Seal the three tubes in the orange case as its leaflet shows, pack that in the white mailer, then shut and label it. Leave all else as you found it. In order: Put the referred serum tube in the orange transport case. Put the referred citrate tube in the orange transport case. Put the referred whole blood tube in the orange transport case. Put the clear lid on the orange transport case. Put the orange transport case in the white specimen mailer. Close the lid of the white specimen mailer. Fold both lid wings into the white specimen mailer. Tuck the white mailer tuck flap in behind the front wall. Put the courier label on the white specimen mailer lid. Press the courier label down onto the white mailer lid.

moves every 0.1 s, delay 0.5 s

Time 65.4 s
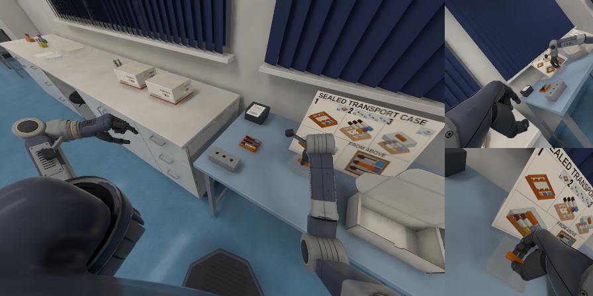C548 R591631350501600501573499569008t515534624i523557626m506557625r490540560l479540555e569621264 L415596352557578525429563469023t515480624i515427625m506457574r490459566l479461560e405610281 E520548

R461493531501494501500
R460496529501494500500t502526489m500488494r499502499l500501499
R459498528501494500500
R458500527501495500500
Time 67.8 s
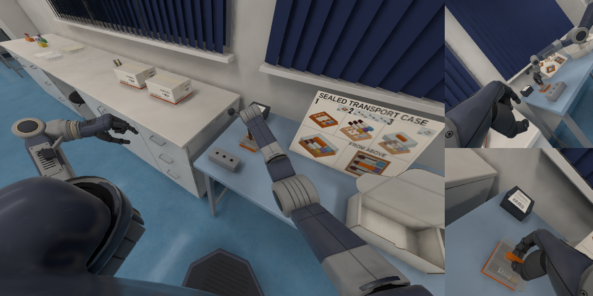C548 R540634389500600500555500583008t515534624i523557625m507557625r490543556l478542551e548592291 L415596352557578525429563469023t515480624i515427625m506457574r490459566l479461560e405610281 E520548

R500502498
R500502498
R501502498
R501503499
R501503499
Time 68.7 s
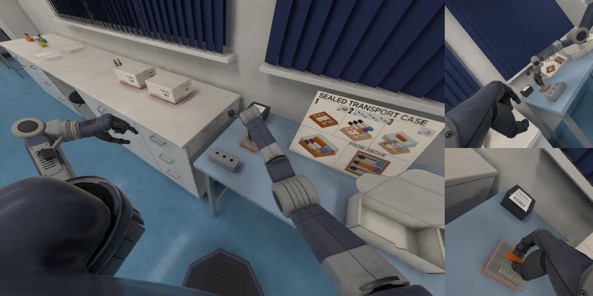C548 R540635389500600500555500583008t515534624i523557625m507557625r490543556l478542551e548592291 L415596352557578525429563469023t515480624i515427625m506457574r490459566l479461560e405610281 E520548

R501504498
hold
hold
R501503498
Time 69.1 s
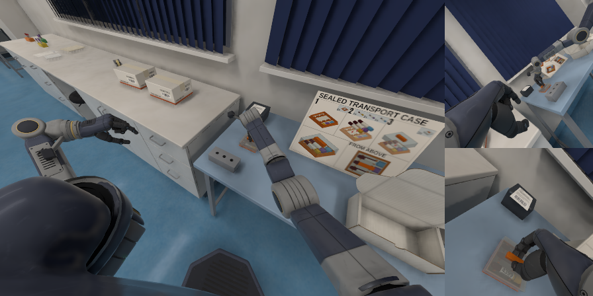C548 R540637389500600500555500583008t515534624i523557625m507557625r490543556l478542551e548592291 L415596352557578525429563469023t515480624i515427625m506457574r490459566l479461560e405610281 E520548

R501502499
hold
R502501497t503527489i498486495m499487494
hold
R501501498 L501499499
R500500497
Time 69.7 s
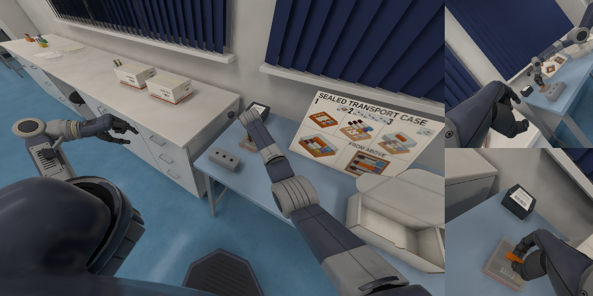C548 R540637390500600501555500583008t515534624i523557625m507557625r490543556l478542551e548592291 L415596352557578525429563469023t515480624i515427625m506457574r490459566l479461560e405610281 E520548

R500500496
R500501497
R501503498
R500503497
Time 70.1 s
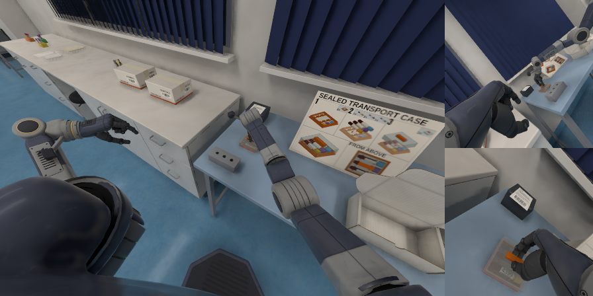C548 R541637389500600500555500583008t515534624i524556626m507557625r490543556l478542551e548593291 L415596352557578525429563469023t515480624i515427625m506457574r490459566l479461560e405610281 E520548

hold
R500503498
R499502498
R499502498
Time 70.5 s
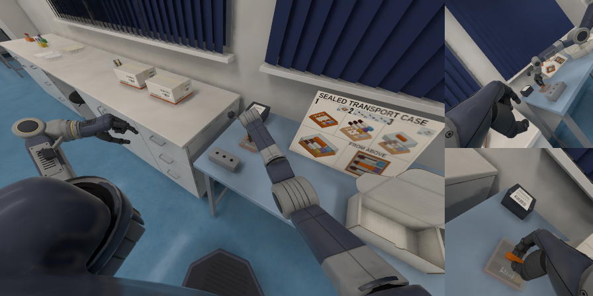C548 R540637389500600500555500583008t515534624i524557626m507557625r490543556l478542551e548593290 L415596352557578525429563469023t515480624i515427625m506457574r490459566l479461560e405610281 E520548

R499501499
R499500500
hold
R499500500500500500500
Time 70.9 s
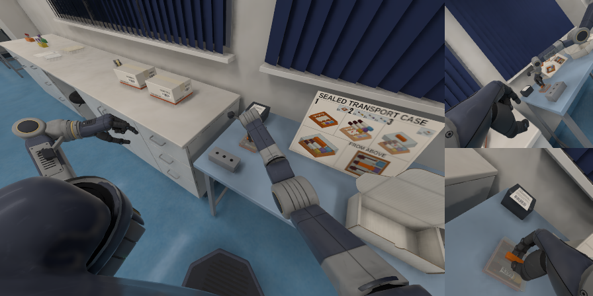C548 R540637389500600501555499583008t515534624i524556626m507557625r490543556l478542551e548593290 L415596352557578525429563469023t515480624i515427625m506457574r490459566l479461560e405610281 E520548

R500499500
R500500500
R500501500
R500502500
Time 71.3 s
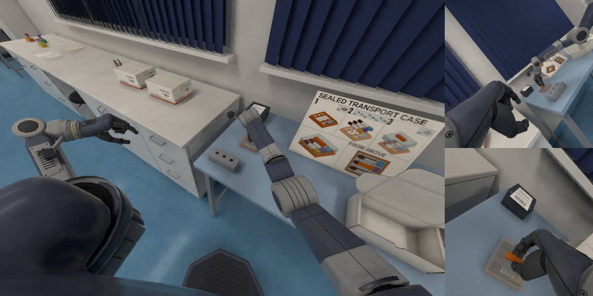C548 R540637390500600500556500583008t515533624i524556626m507557625r490543556l478542551e547592291 L415596352557578525429563469023t515480624i515427625m506457574r490459566l479461560e405610281 E520548

R501502499t504527489i498488495m498487493
hold
R501501499
R502501498
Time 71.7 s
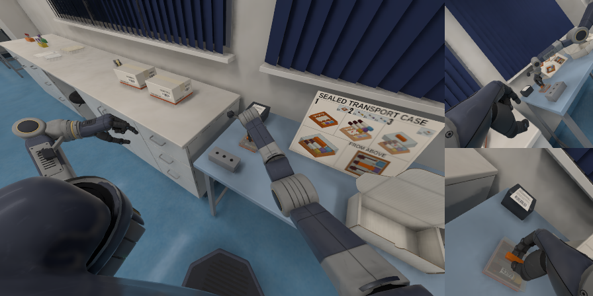C548 R540637390500600500556500583008t515533624i524556626m507557625r490543556l478542551e547591291 L415596352557578525429563469023t515480624i515427625m506457574r490459566l479461560e405610281 E520548

hold
R503499498
R503500497
R503500497
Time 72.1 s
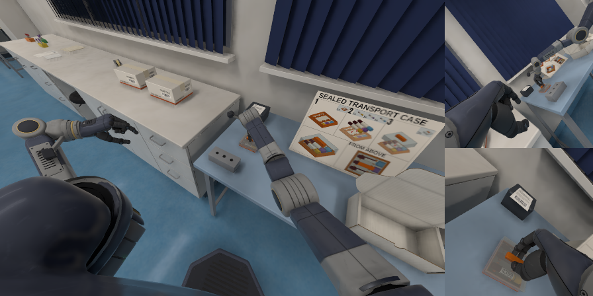C548 R540637390500600500556500583008t515533624i524556625m507556625r490543556l478542551e547591292 L415596352557578525429563469023t515480624i515427625m506457574r490459566l479461560e405610281 E520548

R502498496
R502499496
R501501497
R501502497
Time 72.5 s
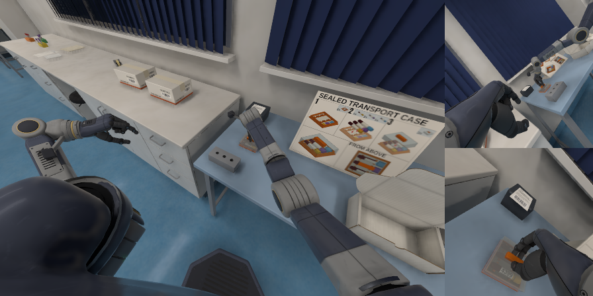C548 R541637390500600500556500583008t516533624i525556626m507556625r490543556l478542551e548592291 L415596352557578525429563469023t515480624i515427625m506457574r490459566l479461560e405610281 E520548

R501503498
R500504498
hold
R499503498
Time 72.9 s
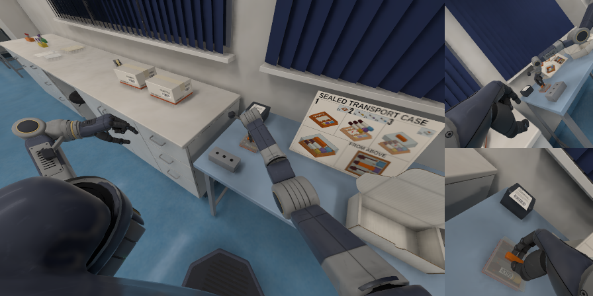C548 R541637389500600500556500583008t516533624i525556626m507557625r490543556l478542551e548593290 L415596352557578525429563469023t515480624i515427625m506457574r490459566l479461560e405610281 E520548

R498502497
hold
R498501497
R496501496
R496501497
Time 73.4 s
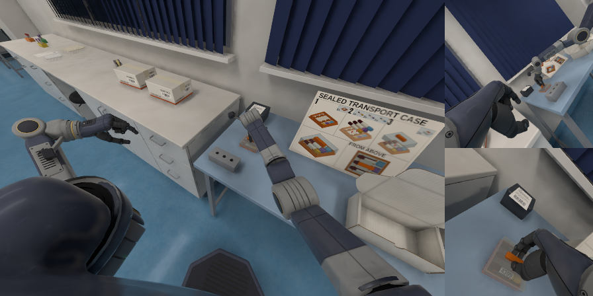C548 R541637389500600501556499583008t516533624i525556625m507556625r490543556l478542551e548593291 L415596352557578525429563469023t515480624i515427625m506457574r490459566l479461560e405610281 E520548

R497500498
R497499499
R498501500
Rt504528488m499488494
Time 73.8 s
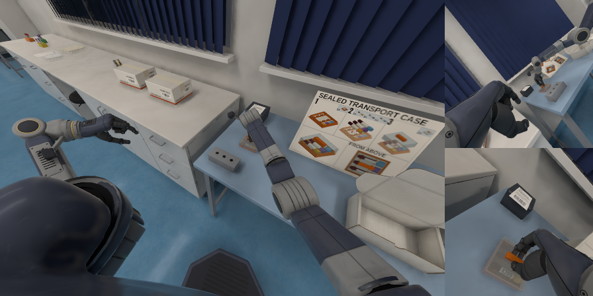C548 R541637389500600500556499583008t516533624i525556626m507557625r490543556l478542551e548593290 L415596352557578525429563469023t515480624i515427625m506457574r490459566l479461560e405610281 E520548

R501502499
R501503499
R502503499
hold
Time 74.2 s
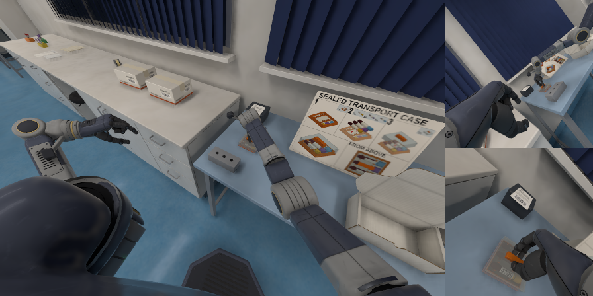C548 R540637389500600500556500583008t516533624i525556626m507557625r490543556l478542551e547593290 L415596352557578525429563469023t515480624i515427625m506457574r490459566l479461560e405610281 E520548

R501501500
R502501501
hold
R501500500
R500500498
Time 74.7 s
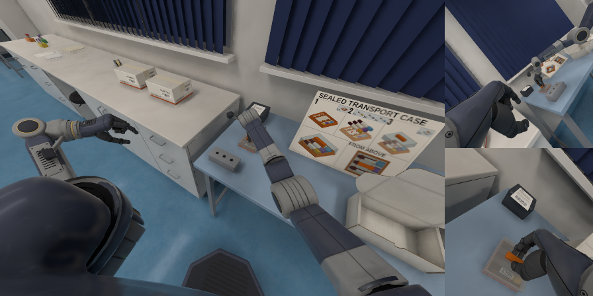C548 R540637389500600500556500583008t516533624i525556625m507556625r490543556l478542551e547592291 L415596352557578525429563469023t515480624i515427625m506457574r490459566l479461560e405610281 E520548

R500501498
R501502498
hold
R501503499
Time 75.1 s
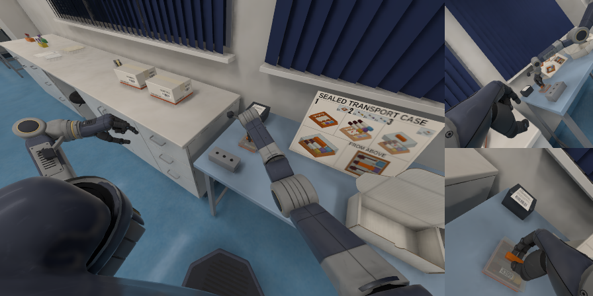C548 R540637390500600500556500583008t516533624i525556625m507556625r490543556l478542551e547592291 L415596352557578525429563469023t515480624i515427625m506457574r490459566l479461560e405610281 E520548

R501502500
R502501501
hold
R503500500
R502500499
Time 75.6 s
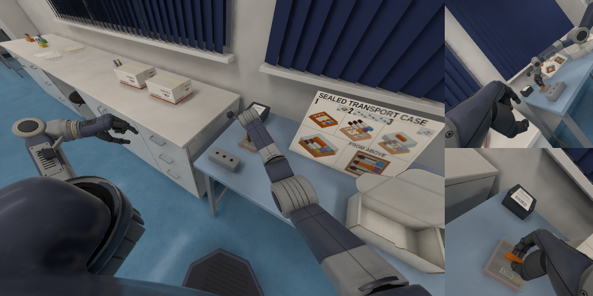C548 R540637390500600500556500583008t516533624i525556625m507557625r490543556l478542551e547592291 L415596352557578525429563469023t515480624i515427625m506457574r490459566l479461560e405610281 E520548

hold
R501502498
hold
R501503498
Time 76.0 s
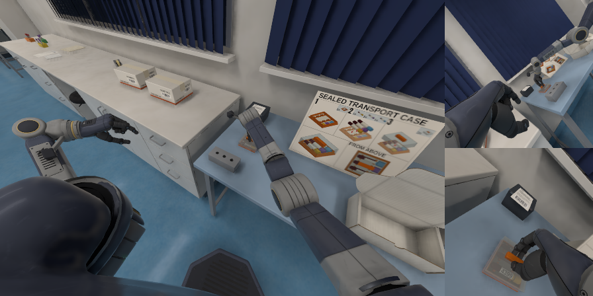C548 R540637390500600500556500583008t516533624i525556625m507556625r490543556l478542551e547591292 L415596352557578525429563469023t515480624i515427625m506457574r490459566l479461560e405610281 E520548

hold
R503501499
R504501499
hold
R505500498
R506500498
hold
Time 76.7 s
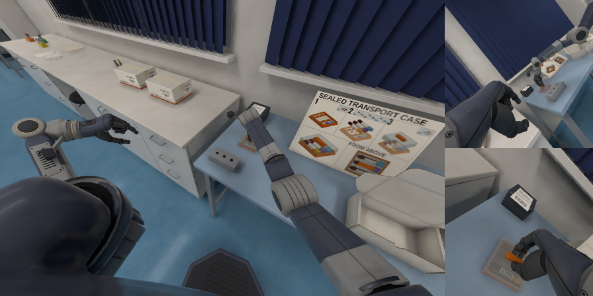C548 R540637390500600501556499583008t516533624i525556625m507557625r490543556l478542551e547591291 L415596352557578525429563469023t515480624i515427625m506457574r490459566l479461560e405610281 E520548

R503499497
R501499496
R500501497
R500502498
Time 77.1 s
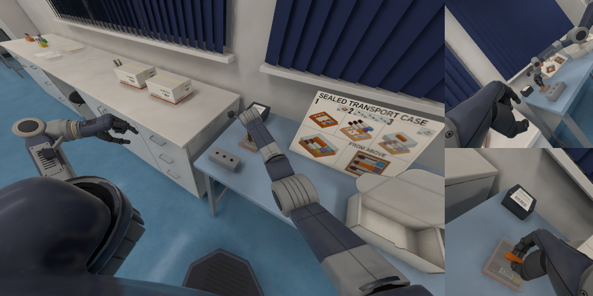C548 R541637390500600500555500583008t516533624i525556625m507557625r490543556l478542551e548591291 L415596352557578525429563469023t515480624i515427625m506457574r490459566l479461560e405610281 E520548

R500502498
R499503498
hold
R499501497
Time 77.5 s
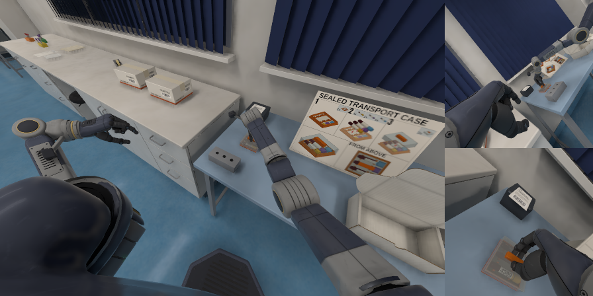C548 R542637390500600500556500583008t516533624i525556626m507557625r490543556l478542551e548592291 L415596352557578525429563469023t515480624i515427625m506457574r490459566l479461560e405610281 E520548

hold
R499501497
R498500495
hold
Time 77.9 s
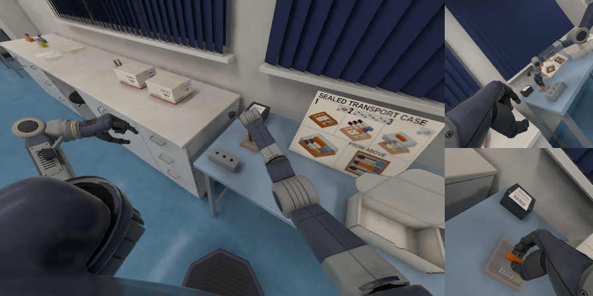C548 R541637390500600501556499583008t516533624i525556626m507557625r490543556l478542551e548592291 L415596352557578525429563469023t515480624i515427625m506457574r490459566l479461560e405610281 E520548

R500501497
R501502498
R501503498
hold
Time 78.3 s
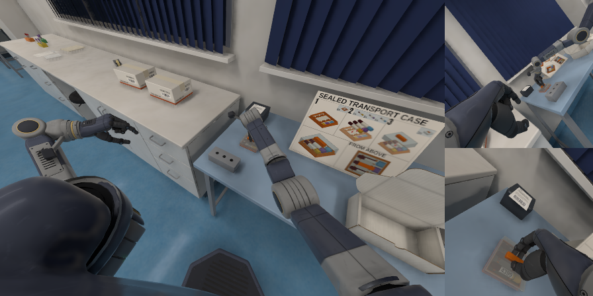C548 R541637389500600500556499583008t516534624i525557626m507557625r490543556l478542551e548593290 L415596352557578525429563469023t515480624i515427625m506457574r490459566l479461560e405610281 E520548

hold
R501501498
R500501497
hold
R500500496
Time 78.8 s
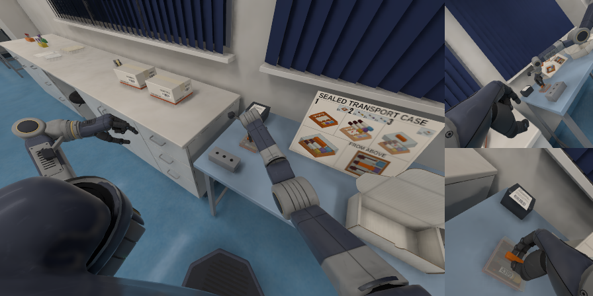C548 R541637389500600501556499583008t516534624i525557626m507557625r490543556l478542551e548593290 L415596352557578525429563469023t515480624i515427625m506457574r490459566l479461560e405610281 E520548

R499500496
R498499497
R498499498
R498500499
R500501500
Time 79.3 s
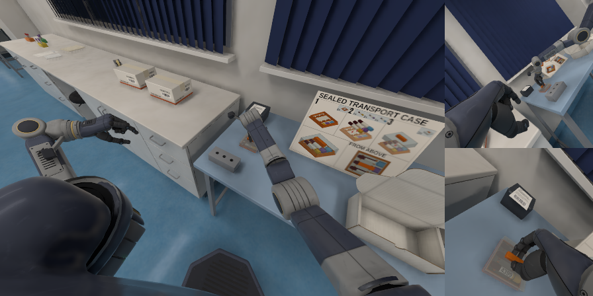C548 R541637389500600500556499583008t516534624i525557626m507557625r490543556l478542551e548593290 L415596352557578525429563469023t515480624i515427625m506457574r490459566l479461560e405610281 E520548

R500502499
R501502499
R502503499
R501502499
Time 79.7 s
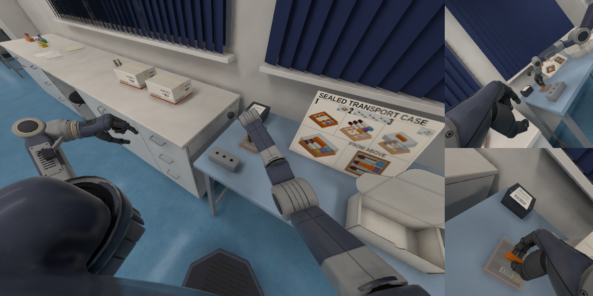C548 R540637388500600500556500583008t516534624i525557626m507557625r490543556l478542551e548594290 L415596352557578525429563469023t515480624i515427625m506457574r490459566l479461560e405610281 E520548

R500501500
R500501499
R500500499
R499500500
R498500500
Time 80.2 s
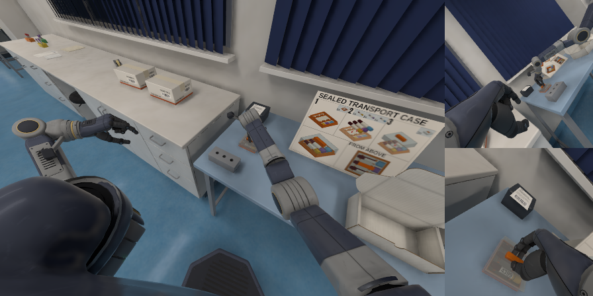C548 R540637389500600500556500583008t516533624i525556625m507557625r490543556l478542551e548593290 L415596352557578525429563469023t515480624i515427625m506457574r490459566l479461560e405610281 E520548

R498499501
hold
R499500499
R500501499
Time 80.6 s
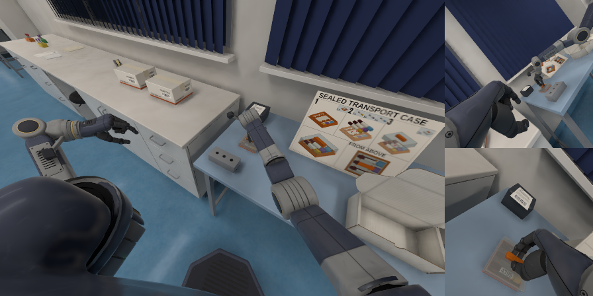C548 R540637389500600500556500583008t516534624i525557626m507557625r490543556l478542551e547593290 L415596352557578525429563469023t515480624i515427625m506457574r490459566l479461560e405610281 E520548

R501502498
hold
R501502498
R501501499
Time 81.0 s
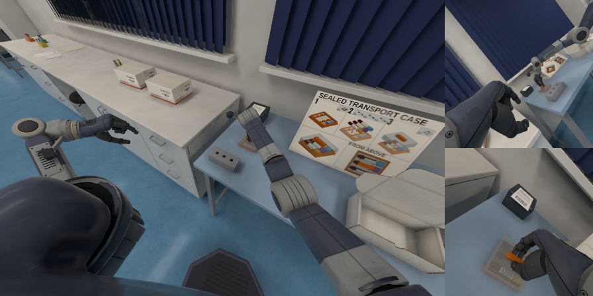C548 R539637389500600500556500583008t516534624i525557626m507557625r490543556l478542551e547592291 L415596352557578525429563469023t515480624i515427625m506457574r490459566l479461560e405610281 E520548

hold
hold
R501500500
R501499501
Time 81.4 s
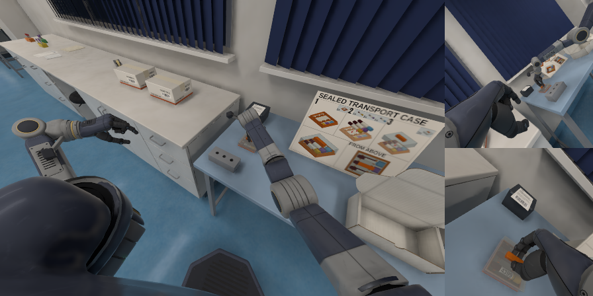C548 R539637390500600500556500583008t516534624i525557626m507557625r490543556l478542551e547592291 L415596352557578525429563469023t515480624i515427625m506457574r490459566l479461560e405610281 E520548

R502500501
R502499501
hold
R502500499
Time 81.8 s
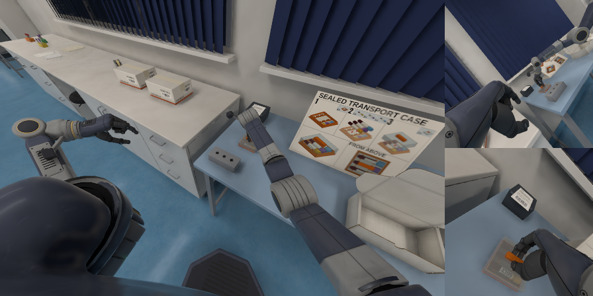C548 R539637390500600500556500583008t516534624i525557626m507557625r490543556l478542551e547592291 L415596352557578525429563469023t515480624i515427625m506457574r490459566l479461560e405610281 E520548

R501501498
R501502498
R501503498
hold
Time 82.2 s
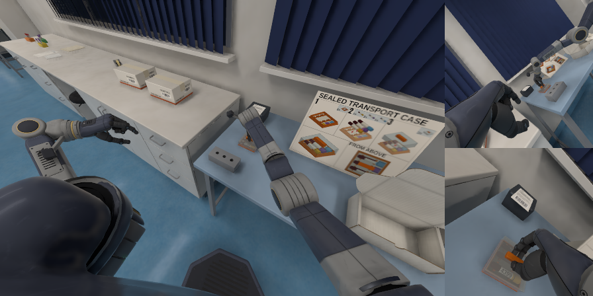C548 R540637390500600500556500583008t516534624i525557626m507557625r490543556l478542551e547590292 L415596352557578525429563469023t515480624i515427625m506457574r490459566l479461560e405610281 E520548

R501504497
R501503496
R502502497
R503502498
hold
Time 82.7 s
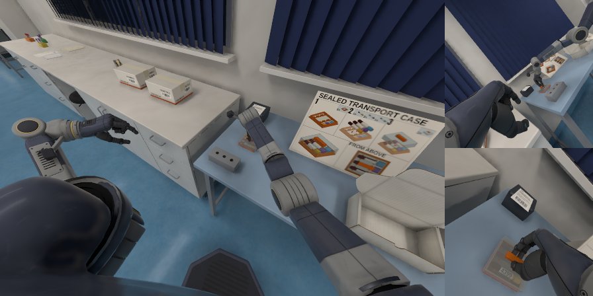C548 R540637391500600501556499583008t516534624i525557626m507557625r490543556l478542551e547591292 L415596352557578525429563469023t515480624i515427625m506457574r490459566l479461560e405610281 E520548

R503500498
R504501498
R504500498
R504499498
